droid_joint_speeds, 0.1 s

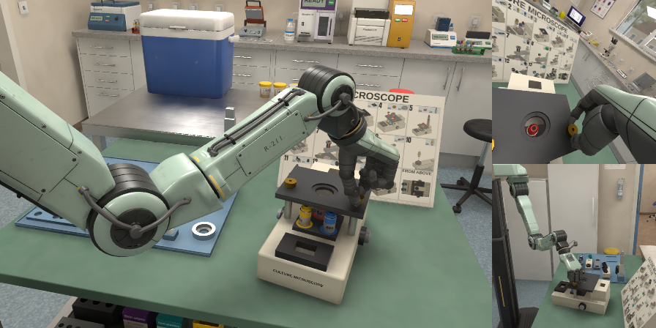R joints 62 32 85 -1 -79 2, 423 -606 167, 1 -1 -100, 44 -90 2, 3, tips 5 40 147, 27 71 150, 8 53 88, -14 49 79. Torso joints 743. Camera -234 -366 561, 89 -2 -45, -1 -100 3

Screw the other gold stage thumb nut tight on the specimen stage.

[-0.03, 0.00, 0.01, -0.03, 0.00, 0.02, 1.00, 0.019, 0.000, -0.006, 0.000, 0.000, 0.000, 0.000, 0.000, 0.000, 0.000, 0.000, 0.000, 0.000]
